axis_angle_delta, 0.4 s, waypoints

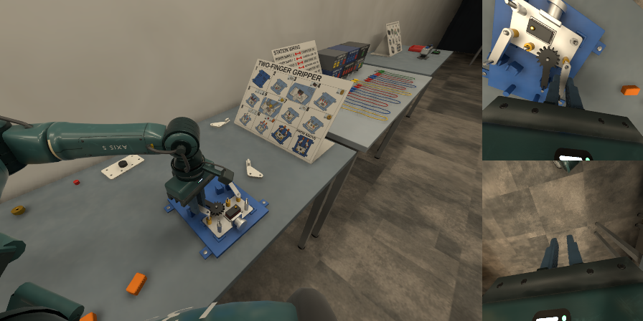R 329 -350 170, 0 0 -100, 48 88 -1, 18. L 374 220 67, 0 0 -100, -97 25 0, 13. Base. Head 17 40. Camera 110 25 480, 73 22 -64, 29 -96 0

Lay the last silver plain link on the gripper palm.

right position: 0.0 0.0 0.0
left position: 0.0 0.0 -0.5; rotation: -0.33 0.94 -0.01 0.5; gripper: 0.0
base: 0.0 0.0 0.0
head: -0.2 0.0
